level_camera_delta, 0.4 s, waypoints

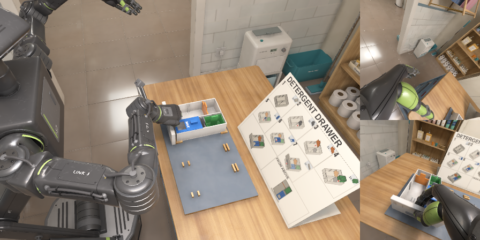R -45 806 665, -9 93 37, 97 -1 25, 10, tips 16 34 124, 23 58 125, 7 58 124, -10 43 56, -22 42 51. L -191 584 1062, 74 52 -42, -22 -40 -89, 96, tips 15 12 123, 21 -106 124, 4 -106 125, -13 -107 122, -28 -104 102. Base. Camera 892, 0 78 63, 100 0 0

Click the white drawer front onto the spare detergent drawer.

R501498501499500501490t501516495i499493498m499493497r500499500l501499500 L501501501 B500500500
